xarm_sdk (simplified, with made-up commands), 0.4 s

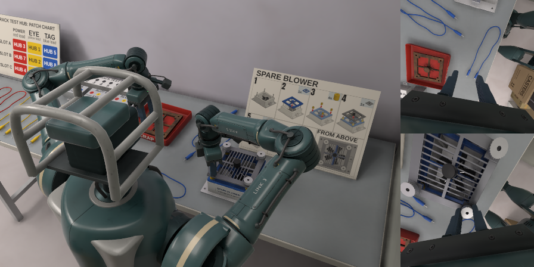R 389 30 109, 1 1 -100, -65 -76 -1, 24. L 378 280 223, 1 0 -100, -98 -22 -1, 42. Base. Camera -224 -486 968, 56 50 -66, 62 -78 -7
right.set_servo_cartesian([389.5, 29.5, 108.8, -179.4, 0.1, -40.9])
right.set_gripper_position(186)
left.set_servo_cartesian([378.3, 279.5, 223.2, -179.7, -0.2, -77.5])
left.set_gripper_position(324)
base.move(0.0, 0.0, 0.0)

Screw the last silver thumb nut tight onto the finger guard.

right.set_servo_cartesian([389.6, 28.4, 106.5, -180.0, 0.3, -58.0])
right.set_gripper_position(280)
left.set_servo_cartesian([378.3, 279.4, 223.2, -179.6, -0.2, -77.6])
base.move(-0.1, -0.1, 0.0)
